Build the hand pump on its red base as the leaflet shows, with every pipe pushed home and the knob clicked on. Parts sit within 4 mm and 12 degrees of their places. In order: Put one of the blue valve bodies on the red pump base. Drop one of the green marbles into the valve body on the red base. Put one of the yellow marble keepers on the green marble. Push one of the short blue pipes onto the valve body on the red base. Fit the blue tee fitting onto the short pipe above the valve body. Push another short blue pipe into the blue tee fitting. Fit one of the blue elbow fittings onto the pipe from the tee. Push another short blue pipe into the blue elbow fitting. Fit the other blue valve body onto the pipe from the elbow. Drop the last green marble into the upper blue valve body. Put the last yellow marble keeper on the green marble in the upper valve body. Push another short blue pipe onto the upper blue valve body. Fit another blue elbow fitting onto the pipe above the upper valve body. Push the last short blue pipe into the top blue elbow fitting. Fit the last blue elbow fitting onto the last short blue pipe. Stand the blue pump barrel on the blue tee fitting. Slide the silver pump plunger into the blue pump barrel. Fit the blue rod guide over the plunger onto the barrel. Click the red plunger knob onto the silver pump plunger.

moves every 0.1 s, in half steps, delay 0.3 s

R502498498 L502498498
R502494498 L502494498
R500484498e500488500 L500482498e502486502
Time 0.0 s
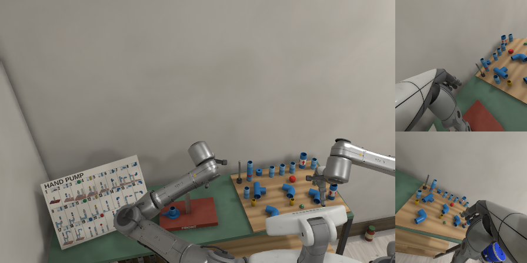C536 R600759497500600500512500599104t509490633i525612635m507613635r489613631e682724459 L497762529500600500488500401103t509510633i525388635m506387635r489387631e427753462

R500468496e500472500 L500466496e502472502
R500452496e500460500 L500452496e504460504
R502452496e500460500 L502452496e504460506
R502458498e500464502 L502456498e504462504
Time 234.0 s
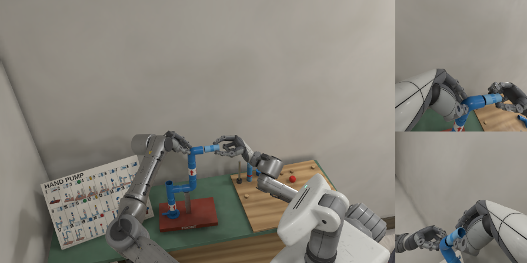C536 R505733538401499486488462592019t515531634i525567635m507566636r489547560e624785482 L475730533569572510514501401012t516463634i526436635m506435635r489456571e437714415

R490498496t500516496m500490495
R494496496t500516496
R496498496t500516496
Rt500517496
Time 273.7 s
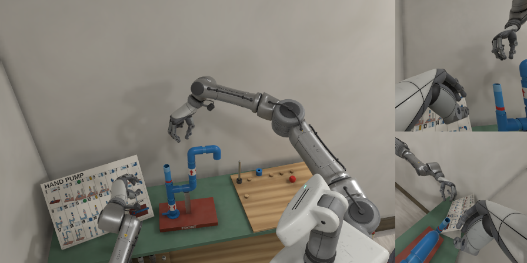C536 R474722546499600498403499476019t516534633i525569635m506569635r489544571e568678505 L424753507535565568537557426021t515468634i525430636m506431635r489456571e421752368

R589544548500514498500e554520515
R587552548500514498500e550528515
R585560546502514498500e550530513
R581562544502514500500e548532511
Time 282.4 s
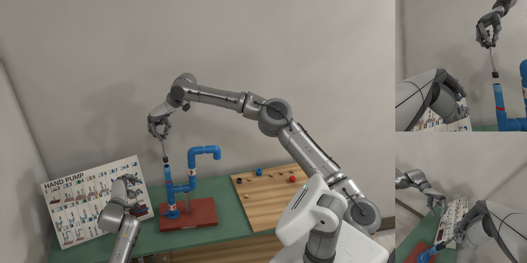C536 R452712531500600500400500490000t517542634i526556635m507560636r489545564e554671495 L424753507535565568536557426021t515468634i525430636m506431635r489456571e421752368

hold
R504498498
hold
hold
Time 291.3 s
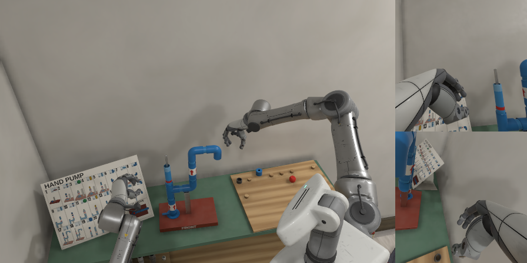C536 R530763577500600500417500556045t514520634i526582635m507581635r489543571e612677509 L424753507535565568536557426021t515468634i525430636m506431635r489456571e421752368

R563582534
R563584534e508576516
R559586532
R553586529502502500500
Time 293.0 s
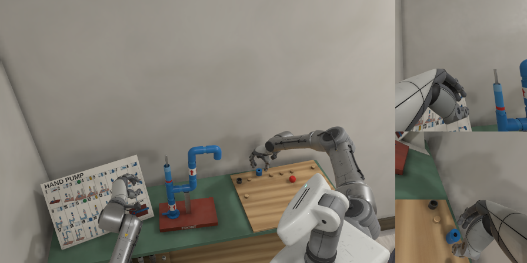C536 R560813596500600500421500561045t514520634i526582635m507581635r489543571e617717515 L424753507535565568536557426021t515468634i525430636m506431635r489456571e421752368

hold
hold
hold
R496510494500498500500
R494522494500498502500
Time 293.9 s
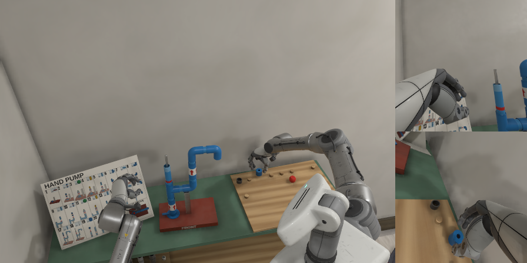C536 R559817595500600500420500560045t514520634i526582635m507581635r489543571e616721515 L424753507535565568536557426021t515468634i525430636m506431635r489456571e421752368

hold
hold
hold
Rt501503500i500498500m500498500
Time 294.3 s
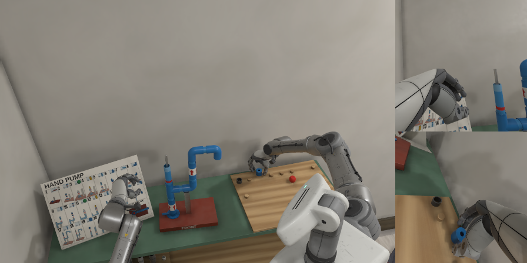C536 R559820595500600500420500560045t514520634i526582635m507581635r489543571e614723515 L424752507535565568536557426021t515468634i525430636m506431635r489456571e421752368

Rt501506500i500495500m500495500
Rt501506500
Rt501505500i500495500m500495500
Rt501505500i500495500m500495500
Rt501504500i500495500m500495500
Rt501505500i500495500m500495500
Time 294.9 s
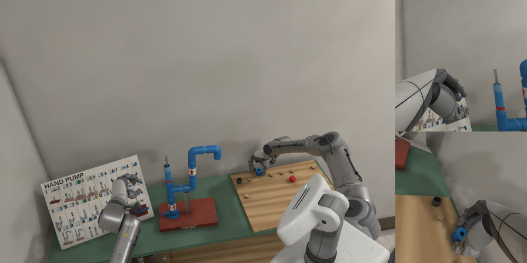C536 R559820595500600500420500560034t515526634i526577635m507576635r489543571e614723515 L424753507535565568536557426021t515468634i525430636m506431635r489456571e421752368

Rt500500499i500495500m499500500
Ri500495500
Rt501506499i499498500m500496499
Rt502516497i499496499m500492498r500500498
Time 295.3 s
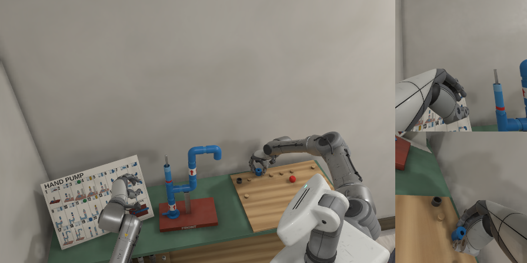C536 R559819595500600500420500560028t515528635i526571636m507573636r489543571e614723515 L424753507535565568536557426021t515468634i525430636m506431635r489456571e421752368

Rt502517497i499496498r500500497
R500496496t502517496i499493498m500492497r500500497
R500484496t501517495i499492497m500491496r500500497
R498468496500498500500t501517495m500490496r500500497
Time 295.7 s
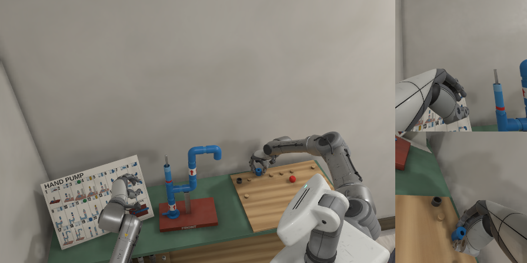C536 R559819595500600500420500560026t515530634i526570636m507573636r489544569e614723515 L424753507535565568536557426021t515468634i525430636m506431635r489456571e421752368

R492450492500496500500t501517495r500500497
R486436488500494500500t501518495r500501497
R471418479500490500500t502519495i498492498r500501497e502446500 Le500496506
R457408471500488500500t502519495r500501497e498440502
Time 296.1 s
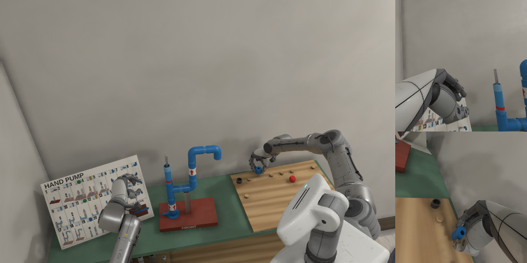C536 R558814595500600500419500559025t515530634i526570635m507572635r489544565e616719515 L424753508535565568536557426021t515468634i525430636m506431635r489456571e421752368

R445404464500484500500t502520494i498491498m499489496r500501497e496438496
R439406460500482500500t502522493i498490497m499488496
R437408458500480500500t502523493i498489497r500501499
R435410456500480500500t502523493r500501499
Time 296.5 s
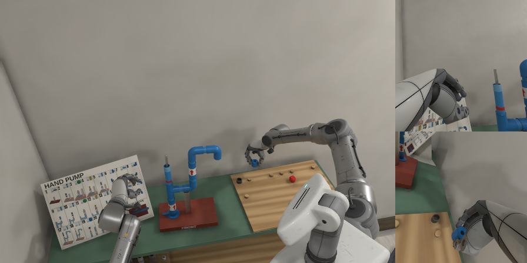C536 R550797590500600500415500552025t515530634i526570635m507572635r489545562e618705515 L424752507535565568536557426021t515468634i525430636m506431635r489456571e421752368

R433412456498480500500t502523493e480466497
R431412456498478500500t502523493e472470499
R429416456498476500500t502523493m500488495e468476499
R429416454500476502500t502523493e468476499
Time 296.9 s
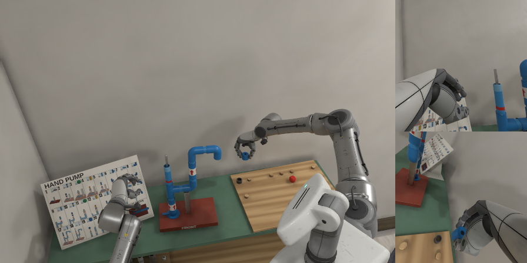C536 R538780583500600501409500541024t515530634i525570635m506572636r489546560e618697514 L424753507535565568536557426021t515468634i525430636m506431635r489456571e421752368

R429418454500478500500t501523493e460474499
R429418454500478500500t501523493e454478501
R429420454500478500500t501523493e450482501
R427422454498478500500t501523493e446484499
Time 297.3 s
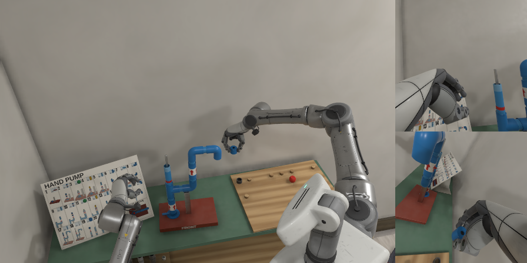C536 R522761572499600501403499523024t515530634i525570635m506572635r489546560e612688513 L424753507535565568536557426021t515468634i525430636m506431635r489456571e421752368

R427422454498480500500t501523493e438482498
R425424452500480500500t501523493e436482496
R425426450500480500500t501523493e430484494
R423426452500482502500t501523493e428482490
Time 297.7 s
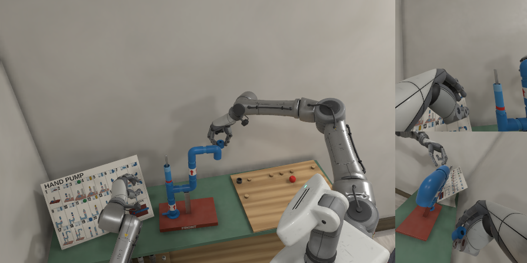C536 R508747564500600500400500509024t515530634i525570635m506572635r489546560e605684512 L424752507535565568536557426021t515468634i525430636m506431635r489456571e421752368

R423430452500486502500t501523493
R421430450500488500500t501523493
R421434448500490500500t501523493
R419438448t501523493e415480474
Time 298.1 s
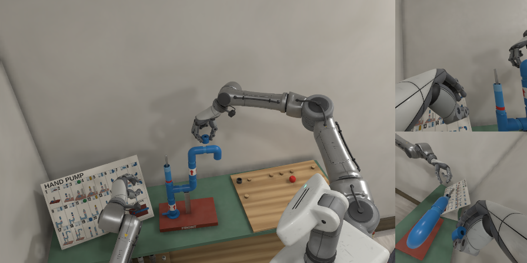C536 R492731555499600500400499496024t515530634i525570635m506572635r489546560e593679511 L424753507535565568537557426021t515468634i525430636m506431635r489456571e421752368

R415444446t500523493e413480468
R414454444t500523493e409488465
R412478444t500523493e409500465
R415504446t500523493e415512470
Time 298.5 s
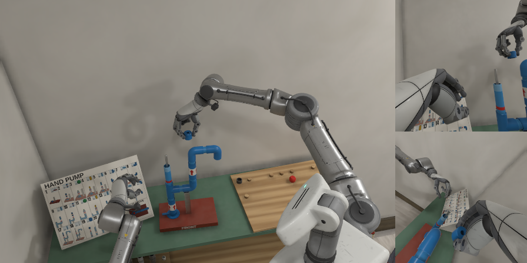C536 R472717543499600500400499490024t515530634i525570635m506572635r489546560e574673504 L424753507535565568537557426021t515468634i525430636m506431635r489456571e421752368

R439538460t500523493i499490497e442524482
R467560477t500523493e470532497
R492556492t500522493e488530508
R502538498t500522493e494522506
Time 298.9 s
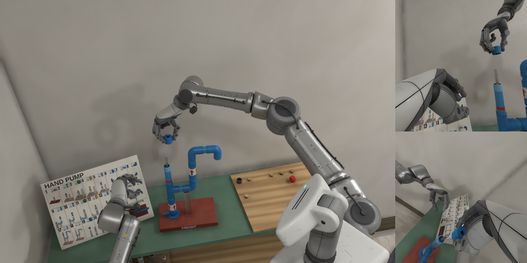C536 R455717532500600500400500490024t515530634i525570635m506572635r489546560e559673498 L424753507535565568537557426021t515468634i525430636m506431635r489456571e421752368

R506518498t500522493
R504506496t500523493
Rt500522493
Rt500522493
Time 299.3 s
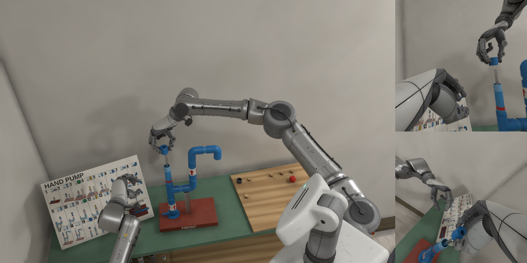C536 R453726531499600500400499490024t515530634i526570635m506572635r489546560e559676500 L424753507535565568536557426021t515468634i525430636m506431635r489456571e421752368

Rt500522493
Rt499522493
Rt499522493
Rt499522493
Rt499522493
Rt499522493
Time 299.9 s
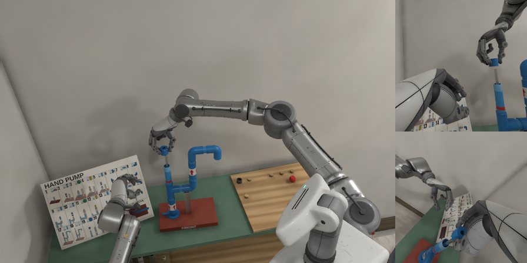C536 R453727531499600500400499490024t515530634i526570635m506572635r489546560e559677500 L424753507535565568537557426021t515468634i525430636m506431635r489456571e421752368

R506500498t499522493
R508500500t499522493
R508500500t499522493
Rt499522493
Rt499522493
Rt499522493
Rt499522493
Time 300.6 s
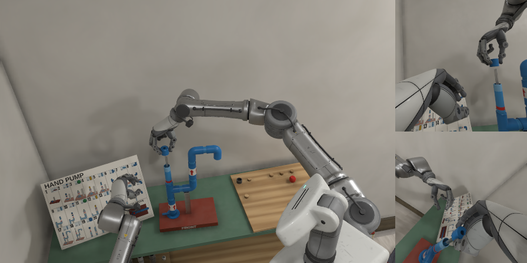C536 R453727531499600500400499490024t515530634i526570635m506572635r489546560e559677500 L424753507535565568537557426021t515468634i525430636m506431635r489456571e421752368

R506504498t499522493
R508510498498500500500t499522493
R508518500t499522493
R506520498498500502500t499522493
R504522498t499522493
R504522498t499522493
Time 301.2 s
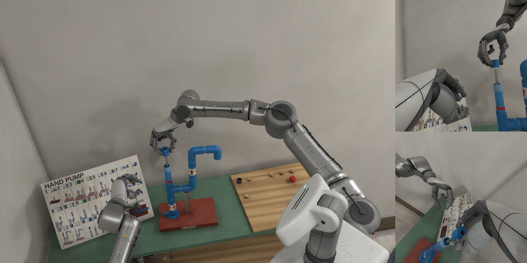C536 R454729531499600499400499490024t515530634i526570635m506572635r489546560e560678501 L424753507535565568537557426021t515468634i525430636m506431635r489456571e421752368

R504520498t498522493
R504516498t498522493
R504512498t498522493
R504508498t498522493
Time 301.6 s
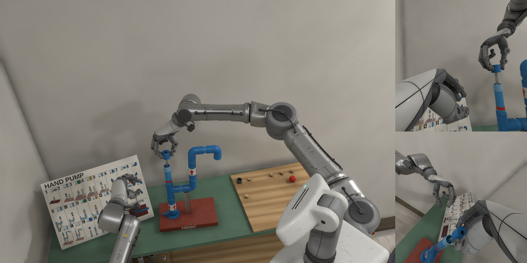C536 R454734531499600499400498490024t515530634i526570635m506572635r489546560e561680502 L424753507535565568537557426021t515468634i525430636m506431635r489456571e421752368

R504504498t498522493
Rt498522493
Rt498522493
Rt498522493
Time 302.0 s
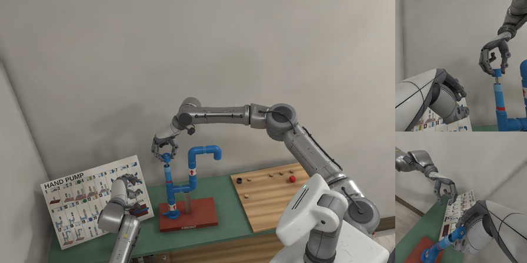C536 R454736531499600499400498490024t515530634i526570635m506572635r489546560e561681503 L424753507535565568537557426021t515468634i525430636m506431635r489456571e421752368

Rt498522493
Rt498522493
R502500496t498522493
R502504496t498522493
R502510494502500500500t498522493
R502512494504500502500t498522493
R502514494504500502500t498522493
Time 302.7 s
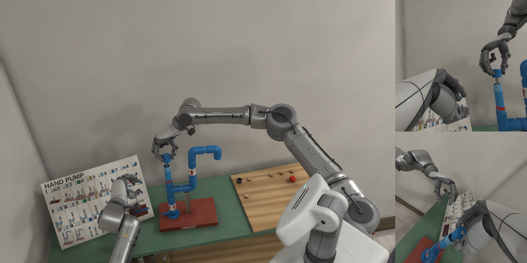C536 R454737531499600499400498490024t515530634i526570635m506572635r489546560e561682503 L424753507535565568537557426021t515468634i525430636m506431635r489456571e421752368

R502512494504500502500t498522493
R502512494t498522493e492504498
R504514496t498522493
R504516498t498522493
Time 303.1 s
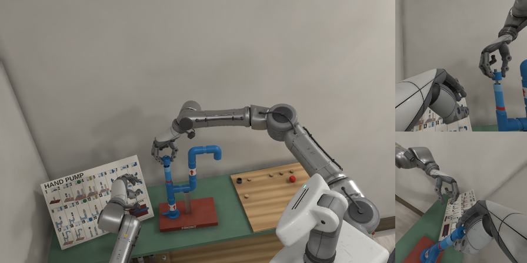C536 R454739531498600501400498490024t515530634i526570635m506572635r489546560e562682503 L424753507535565568537557426021t515468634i525430636m506431635r489456571e421752368

R502518500t497522493
R502518498t497522493
R502516498t497522493
R502514498t497522493
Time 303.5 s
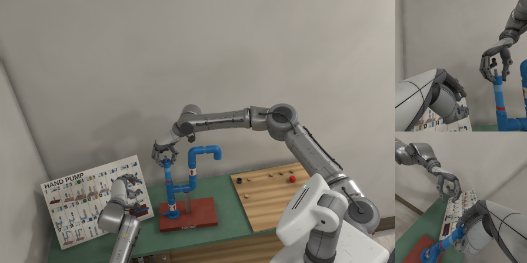C536 R454743530497600502401498490024t515530634i526570635m506572635r489546560e562682504 L424753507535565568537557426021t515468634i525430636m506431635r489456571e421752368

R500514498502500498500t497522493
R500516498t497522493
R502516498t497522493
R504514498t497522493
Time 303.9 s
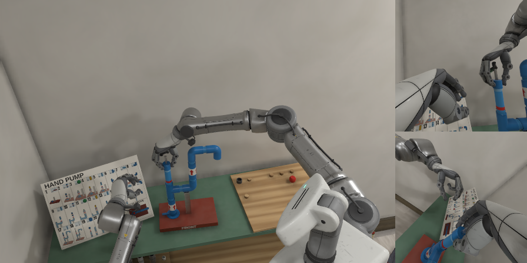C536 R453747530497600502401498490024t515530634i526570635m506572635r489546560e561684504 L424752507535565568537557426021t515468634i525430636m506431635r489456571e421752368

Rt497522493
Rt497522493
Rt497522493
Rt497522493
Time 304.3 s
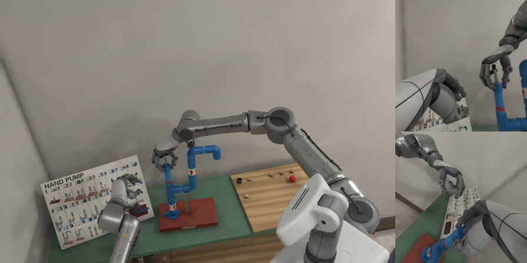C536 R453749530498600503400499490024t515530634i526570635m506572635r489546560e561685504 L424753507535565568537557426021t515468634i525430636m506431635r489456571e421752368

Rt497522493
Rt497522493
Rt497522493
R504502500t497522493
R504498500t497517495i499492498m500491497
Rt499506499i500497499m500497499
Rt500499500i500501500m500501500
hold
Ri500501500m500501500
Rt500499500i500501500
Rt500498500i500503500m500503500
R502498498t499496500i499505500m500504500
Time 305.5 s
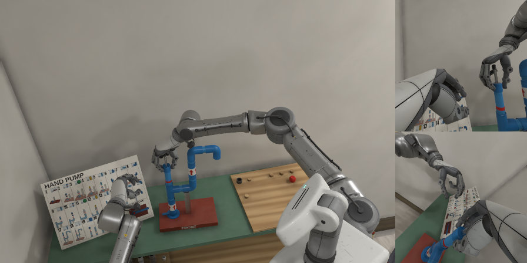C536 R453749530498600502400499490028t515528634i526571635m506574635r489546560e561685504 L424753507535565568537557426021t515468634i525430636m506431635r489456571e421752368

Ri500503500
Ri500503500m500501500r500498504
R504494498i500501500r500499506
R504480498t499497500i500505500m501503500r500499506
R504464498t499496500i500505500m501504500r500499506
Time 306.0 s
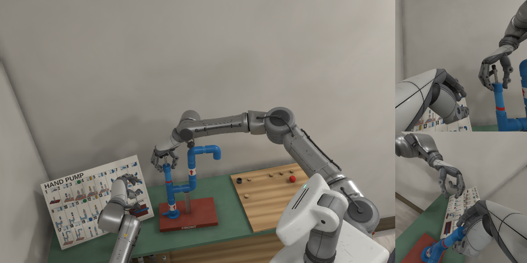C536 R453749530498600502400499490036t514524634i526576635m506578635r489546560e561685504 L424753507535565568537557426021t515468634i525430636m506431635r489456571e421752368

R504452496r500499505e490484490
R504448496m500502500r500499504e488482490
R504448496e488486492
R504448498r500500501e490488492
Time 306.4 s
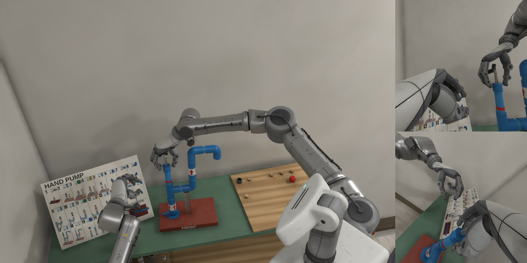C536 R453745530498600502400499490043t514521634i526580635m507581635r489544568e561682503 L424753507535565568537557426021t515468634i525430636m506431635r489456571e421752368

R506446498e488486490
R508442498500502500500
R522430503500506500500
R540420507500508500500
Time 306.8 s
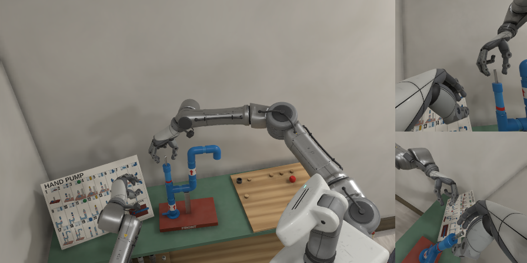C536 R453735530498600502400498490045t514520634i526581635m507582635r489544571e561679502 L424753507535565568537557426021t515468634i525430636m506431635r489456571e421752368

R568428518500510500500e548462503
R589450526500512500500e570466510
R603476533498514500500e584476514
R607494533498516500500
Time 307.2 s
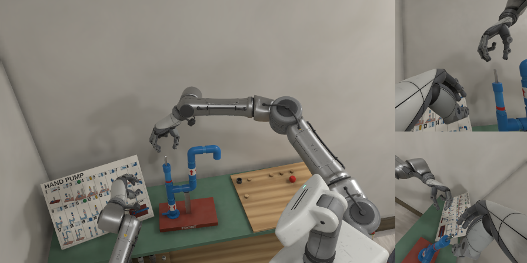C536 R457721531498600503400499494045t514520634i526581635m507582635r489544571e565672501 L424753507535565568537557426021t515468634i525430636m506431635r489456571e421752368

R607510533498516498500
R605518533498516498500
R603526533498518498500e580500506
R601532531500518498500e578500500
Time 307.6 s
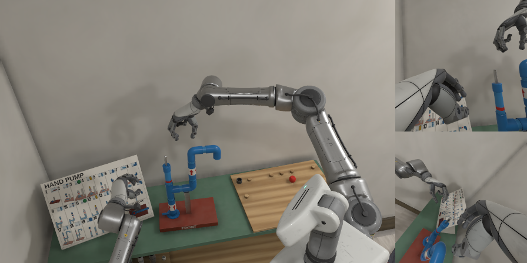C536 R479715538498600502400498505045t514520634i526581635m507582635r489544571e590664504 L424753507535565568537557426021t515468634i525430636m506431635r489456571e421752368

R599534529500518500500e574506500
R599540531498520500500e572512498
R597544533498520498500e566516498
R597548531500518498500e562516496
